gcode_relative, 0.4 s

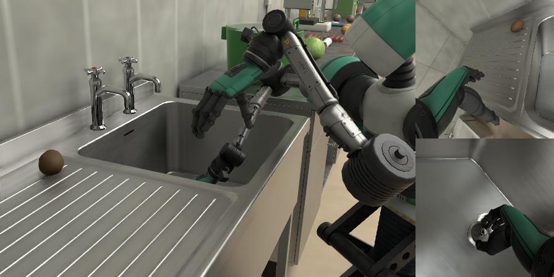R 437 -390 642, 0 1 -100, 88 -47 -1, 40, tips 15 19 124, 21 74 125, 4 74 125, -12 75 122, -28 77 109. L 531 -14 1066, 0 0 -100, -100 0 0, 96, tips 15 12 123, 21 -106 124, 4 -106 125, -13 -107 122, -28 -104 102. Camera 896 772 1373, -36 -86 -36, -93 38 3

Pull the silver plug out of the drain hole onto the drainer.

T1 G91 G1 X0.0 Y0.0 Z0.0 A0.0 B0.0 C0.0 S28.3
T1 M100 (thumb) 0.0 6.1 0.0
T1 M100 (index) 0.0 -6.2 0.0
T1 M100 (middle) 0.0 -6.2 0.0
T1 M100 (ring) 0.0 -6.1 0.0
T1 M100 (little) -0.1 -6.5 -0.1
